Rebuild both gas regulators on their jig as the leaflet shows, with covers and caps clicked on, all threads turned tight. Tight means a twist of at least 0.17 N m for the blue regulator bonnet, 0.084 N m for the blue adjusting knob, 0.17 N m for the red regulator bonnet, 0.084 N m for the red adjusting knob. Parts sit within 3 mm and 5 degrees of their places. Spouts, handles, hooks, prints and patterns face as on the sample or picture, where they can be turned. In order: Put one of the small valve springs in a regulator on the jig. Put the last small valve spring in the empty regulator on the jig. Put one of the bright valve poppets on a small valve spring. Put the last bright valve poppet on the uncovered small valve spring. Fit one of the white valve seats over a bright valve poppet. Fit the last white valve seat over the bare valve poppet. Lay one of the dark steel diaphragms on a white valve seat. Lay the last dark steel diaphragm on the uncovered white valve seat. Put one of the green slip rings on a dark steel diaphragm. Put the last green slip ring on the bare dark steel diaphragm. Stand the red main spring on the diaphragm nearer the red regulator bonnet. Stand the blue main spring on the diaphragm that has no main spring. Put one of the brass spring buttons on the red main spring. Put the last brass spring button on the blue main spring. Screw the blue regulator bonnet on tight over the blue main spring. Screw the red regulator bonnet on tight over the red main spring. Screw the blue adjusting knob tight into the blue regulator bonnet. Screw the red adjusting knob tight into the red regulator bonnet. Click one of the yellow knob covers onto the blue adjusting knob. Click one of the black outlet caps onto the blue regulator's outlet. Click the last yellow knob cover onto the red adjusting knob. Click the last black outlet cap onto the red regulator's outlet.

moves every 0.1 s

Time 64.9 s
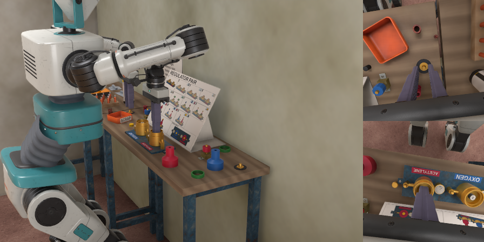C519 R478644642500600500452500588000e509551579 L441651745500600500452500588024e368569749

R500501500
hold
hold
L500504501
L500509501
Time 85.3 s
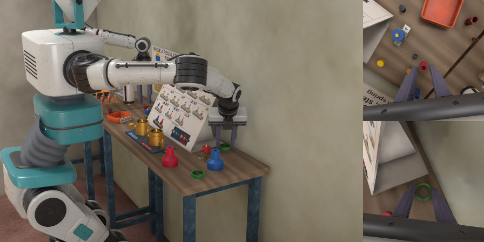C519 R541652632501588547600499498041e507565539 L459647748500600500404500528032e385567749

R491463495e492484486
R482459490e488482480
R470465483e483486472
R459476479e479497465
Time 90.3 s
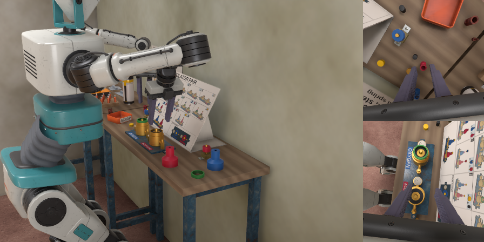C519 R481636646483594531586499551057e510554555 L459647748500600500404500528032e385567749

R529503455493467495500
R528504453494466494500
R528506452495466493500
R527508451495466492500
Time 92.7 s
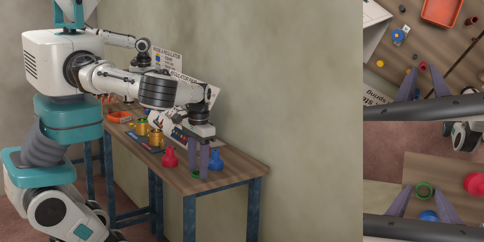C519 R514657578500600500452500588057e487570510 L459647748500600500404500528032e385567749

R500500500500500500482
hold
hold
hold
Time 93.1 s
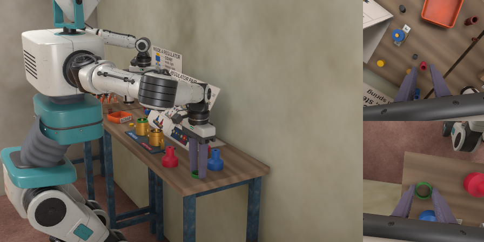C519 R514657578500600500452500588042e487570510 L459647748500600500404500528032e385567749

hold
hold
R500500500500500500497
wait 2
R499490504
R497479510
R495474522
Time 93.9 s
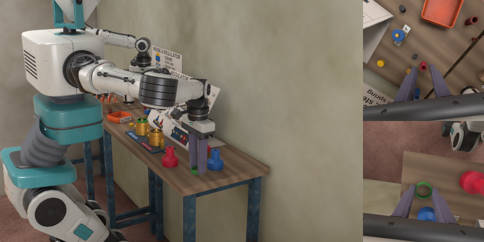C519 R514652580500600500452500588041e488569511 L459647748500600500404500528032e385567749

R492474534
R489475541
R488477544
R486479545
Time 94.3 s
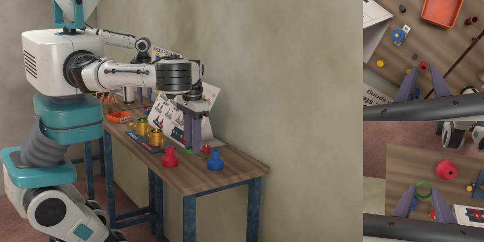C519 R509641597500600500452500588041e498562523 L459647748500600500404500528032e385567749

R484481545e521480541
R481483544e517478543
R477486543
R473491542
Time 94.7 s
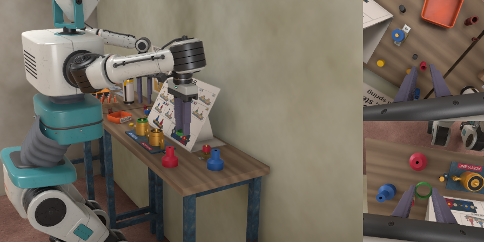C519 R501633616500600499452501588041e506553543 L459647748500600500404500528032e385567749

R470494540
R467497538
R466500537e503491547
R467506534e501495545
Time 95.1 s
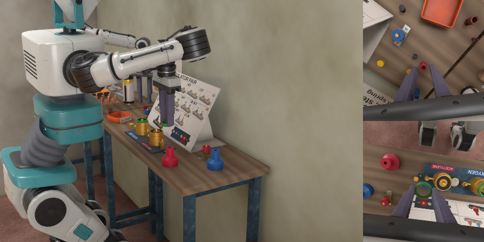C519 R486632633500600500452501588041e509549564 L459647748500600500404500528032e385567749

R471512529e499501542
R482518518e500506527
R493519508
R498512502
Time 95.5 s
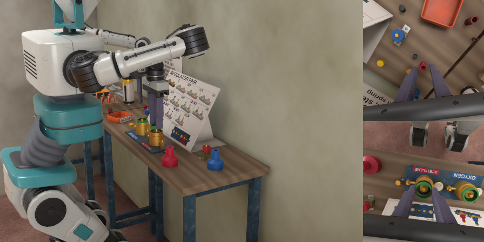C519 R478639642500600500452501588041e509551577 L459647748500600500404500528032e385567749

hold
hold
hold
hold
R501502500 L500506499
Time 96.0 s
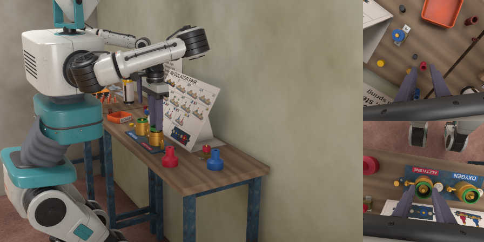C519 R478640642500600500452500588041e510552577 L459647748500600500404500528032e385567749

R501504500 L500511499500499500500
R501505500 L500514499
R500504500 L501513500
R500504500 L501509500
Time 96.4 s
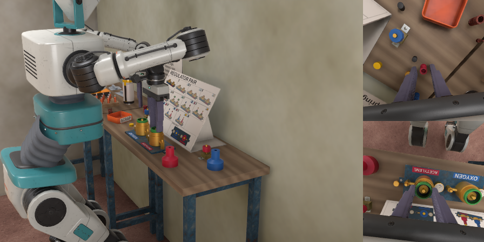C519 R478641642500600500452500588041e510553577 L459652748500600500404500527032e386569749

R500504500 L500505500
hold
hold
L500500500500500500482
hold
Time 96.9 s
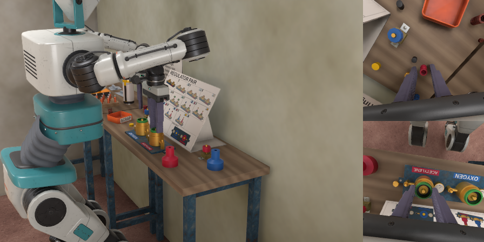C519 R478642642500600500452500588041e510553578 L459654748500600500404500528032e386569749

hold
hold
L500500500500500500495
hold
hold
R500501500500500500507
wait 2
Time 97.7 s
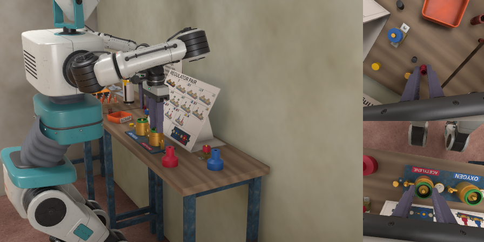C519 R478642642500600500452500588041e510553578 L459654748500600500404500528017e386569749

hold
R500500500
hold
R501495499 L500494498
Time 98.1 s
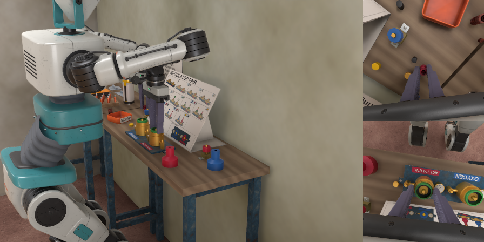C519 R478642642500600500452500588048e510553578 L459654748500600500404500528017e386569749

R502487497 L499483495
R507485488500505500478 L496473486
R516489474500513499500 L491468474e490485500
R523495464501520498500 L491470463
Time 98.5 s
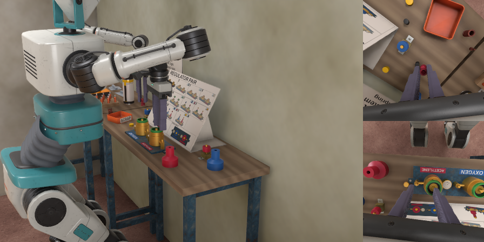C519 R483637634501600501464500593048e510551569 L456642739501600501404500527017e383565749

R527498458501525497500e496497449 L495476455499500500500
R528500455500528497500 L500483451
R528500454499528496500 L505489449
R529500453499528496500 L509493448
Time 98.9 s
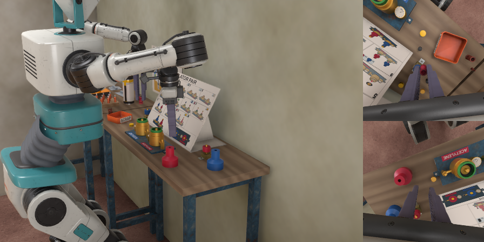C519 R495637614506600500505500600026e507552545 L457635717500600501404500527017e387561748

R529500453499528497500 L511495448
R528501454498528497500e481509457 L513497448e537491489
R527503455498527497500e481510463 L514499448e540492484
R523506463498521497500 L514499448e541494482
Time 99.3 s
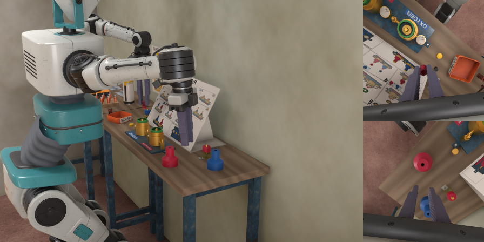C519 R507638594509599496545500589026e498557525 L463634694500600501404500527017e404558743

R516512475498512498500 L515500448e541495479
R509512486499505499500 L515500449e541496475
L515500449e539496472
R500501499 L515500449
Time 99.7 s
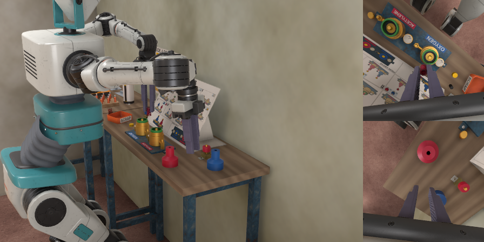C519 R511642589510599494552500585026e495561520 L468634674500600501404500527017e422556732

L515499449
L515500450
L514501450
L512501456
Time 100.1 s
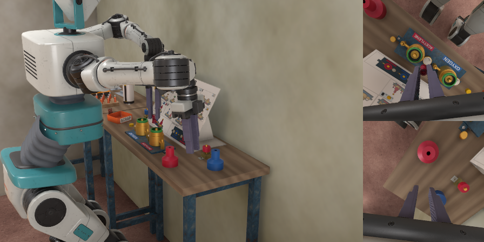C519 R511641589510599494552500586026e495560520 L476634649500600501404500528017e438556715

L509502467e517500473
L506503481e509499484
hold
L500500499
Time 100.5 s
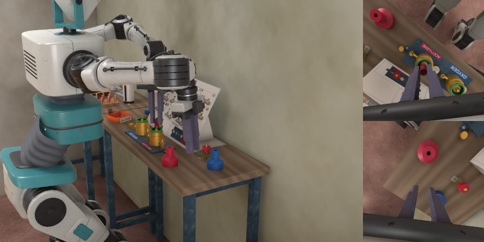C519 R511642589510599494552500586026e495560520 L478635642500600500404500527017e443556707

hold
hold
L500502500
L499504500
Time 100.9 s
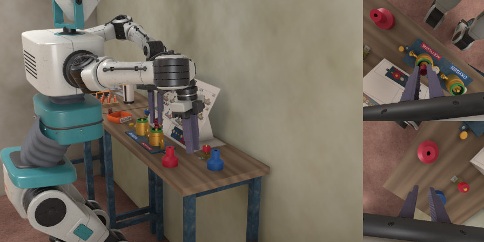C519 R511641589510599494552500586026e495560520 L478635642500600500404500527017e443556707

L498508500
L499510500
L500508500
L500505500
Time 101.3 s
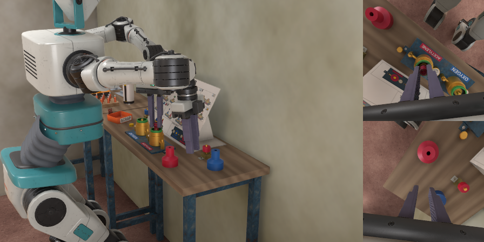C519 R511641589510599494552500586026e495560520 L477638642500600500404500528017e443558707

hold
hold
L500500500
hold
L500500500500500500510
L500500500500500500507
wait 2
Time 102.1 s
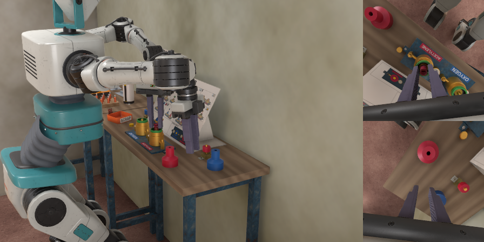C519 R511641589510599494552500586026e495560520 L477639642500600500404500528023e443558707

hold
hold
L500498500
L500490501
L499483503
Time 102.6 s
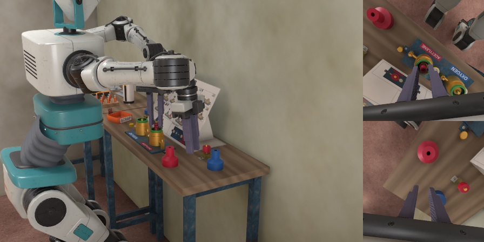C519 R511641589510599494552500586026e495560520 L477637642500600500404500528024e443557708

L495483514500501500500
L491488528501503500508
L487494540502505500500
L484498548502508500500e472495535
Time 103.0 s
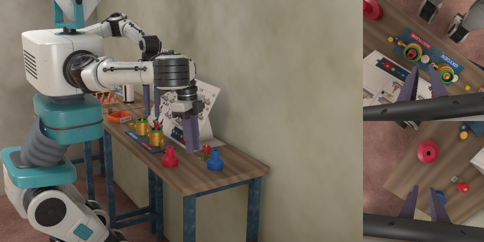C519 R511641589510599494552500586026e495560520 L473632656501600502406500533032e436555717

L483500551503510499500
L483500551503510499500
L483500551504510499500
L483500552504510499500
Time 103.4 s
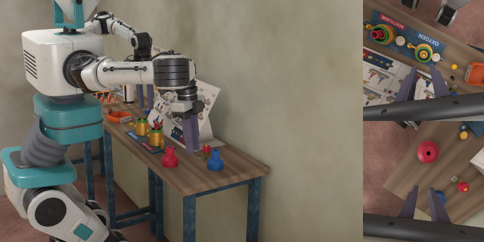C519 R511641589510599494552500586026e495560520 L465632679504600506412501548032e420554733

L485501552503510499500
L487501552503510499500e457503523
L489502552504510499500e458503519
L492503553504510499500e459507516
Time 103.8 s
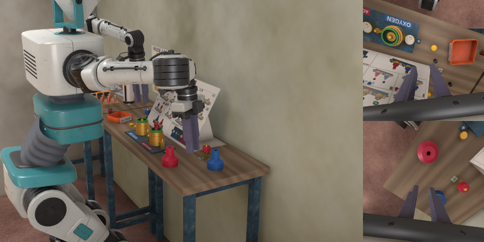C519 R511641589510599494552500586026e495560520 L460632702508599509421501561032e400556744

L495505554503510499500e460509513
L498506554503510498500e464509509
L503506553503511498500e471508506
L507508552503511498500
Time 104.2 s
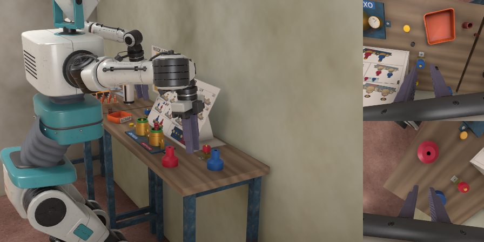C519 R510641589510599494552500586026e495560520 L460635726512599510432501573032e384560748

L511510551503510497500
L514511551503510497500
L517512549503511498500
L520512548503510497500
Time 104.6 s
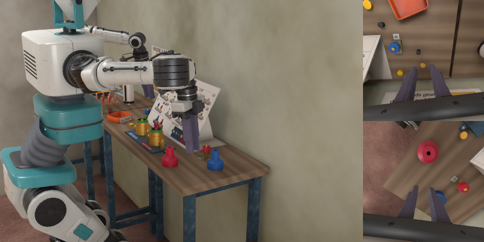C519 R511641589510599494552500586026e495560520 L466640748517598511444500583032e380565749

L521512547502509497500
L519512544502507498500e513504499
L516511534502504498500e513503499
L512508524e512504499
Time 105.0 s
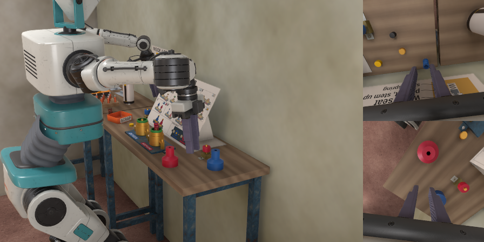C519 R511641589510599494552500586026e495560520 L473645765521597511451500587032e385567749

L506505512501501499500e506501499
Le502501500
hold
hold
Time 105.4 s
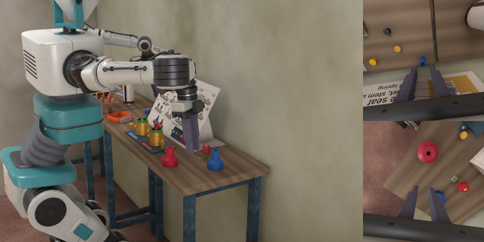C519 R511641589510599494552500586026e495560520 L474646767521597512452500588032e386568749

L500507499
L500513499
L500515499
L499514500
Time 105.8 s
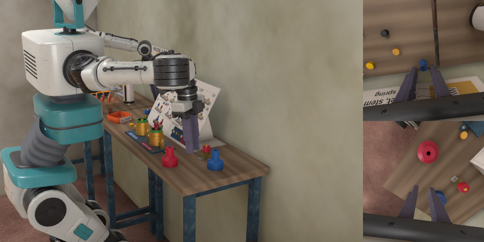C519 R511641589510599494552500586026e495560520 L474651767521597512452500588032e387570749

L500509500
L500505500
hold
hold
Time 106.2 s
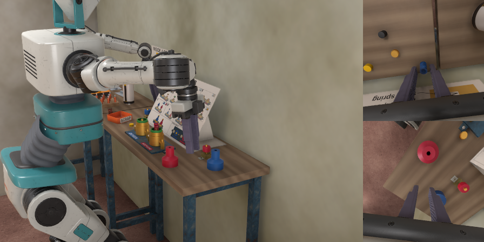C519 R511641589510599494552500586026e495560520 L474653767522597512452500588032e387571749

L500500500499500500482
hold
hold
hold
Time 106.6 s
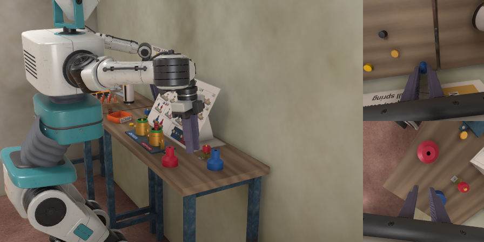C519 R511641589510599494552500586026e495560520 L474653767522597511452501588016e387571749

hold
hold
L500500500500500500497
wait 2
L499490495
L497480488
L493477475
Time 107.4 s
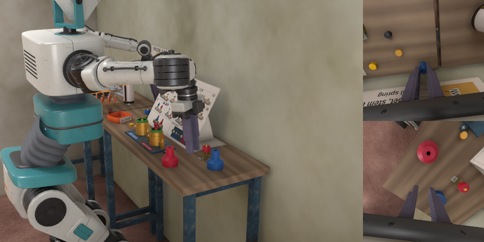C519 R511641589510599494552500586026e495560520 L473649765522597511452501588016e386569749

L490481461e487489501
L488484454e490488500
L487486452e491492500
L486487451e494496500
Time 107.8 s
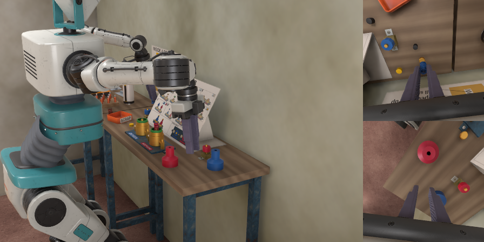C519 R511642589510599494552500586026e495561520 L468642746522597512452500588016e380565749

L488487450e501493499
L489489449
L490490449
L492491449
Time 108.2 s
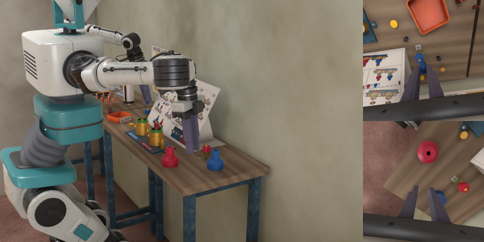C519 R511641589510599494552500586026e495560520 L463636723522597512452500588016e382562749

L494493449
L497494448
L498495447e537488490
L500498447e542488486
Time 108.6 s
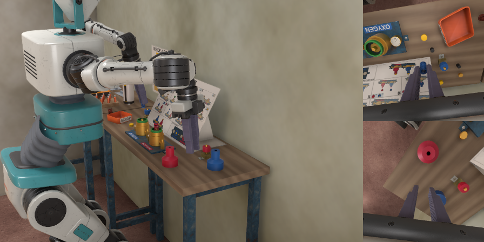C519 R511641589510599494552500586026e495560520 L461633700522597512452500588016e395558746

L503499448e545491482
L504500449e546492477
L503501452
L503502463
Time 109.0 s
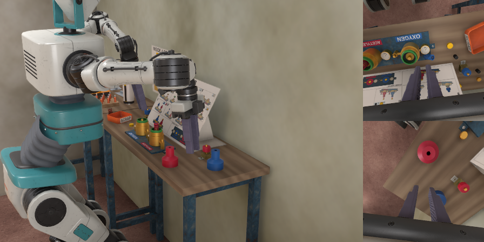C519 R511641589510599494552500586026e495560520 L463633678521597512452500588013e416554736

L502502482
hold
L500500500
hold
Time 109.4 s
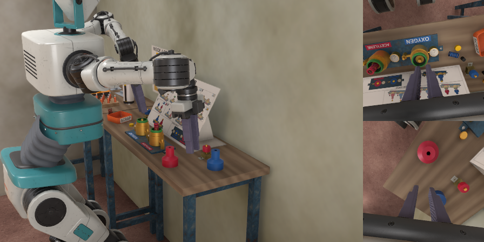C519 R511641589510599494552500586026e495560520 L463634674521597512452500588013e420554733

hold
L498498504499508503500
L495497508497517508512
L493501511496526512500
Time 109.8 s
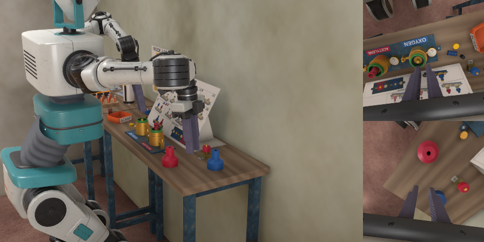C519 R511641589510599494552500586026e495560520 L462633675517598507463500593013e416555736

L491507512497533515500
L491510512499535517500
L491510512501536518500
L491509514503537518500
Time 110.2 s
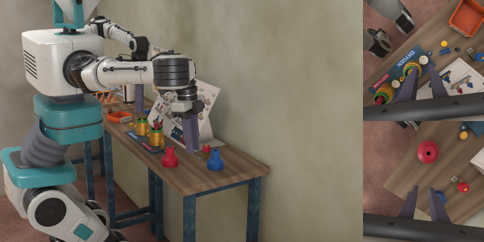C519 R511641589510599494552500586026e495560520 L458637680493600501514500599025e416560737

L491509515505536517500e521502486
L493510516508536515500e524499482
L494509517510536514500
L495509518512536513500
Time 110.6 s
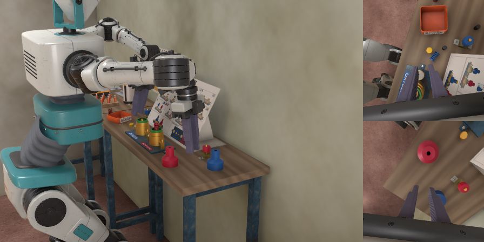C519 R511641589510599494552500586026e495560520 L455640686476595518559500581025e426561730

L497510517514536511500
L498510516515536508500e522489474
L500510515515535507500e520484473
L501512513513529505500e516494478
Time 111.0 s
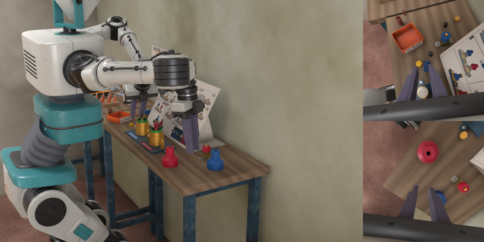C519 R511641589510599494552500586026e495560520 L454645695482582554595500531025e435558719

L501514509510522502500
L501508505505512500500
hold
L500500500500500500500
